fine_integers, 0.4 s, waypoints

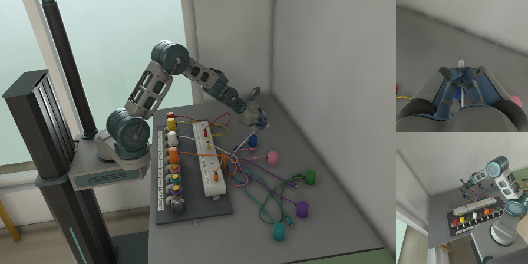R 662 92 82, 61 26 -75, -20 -86 -47, 1, tips 0 -9 160, 11 0 160, 0 12 159, -12 0 159. Base. Camera 291 -1046 782, 7 85 -52, 98 -14 -10
66228,9166,8165,-25688,4855,-8206,141,0,-864,15982,1054,0,16022,0,1176,15855,-1200,0,15909,0,0,0

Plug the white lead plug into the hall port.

64147,8243,17353,-26525,2818,-8654,0,0,199,15443,-389,0,15291,0,31,15269,70,0,15298,0,0,-1
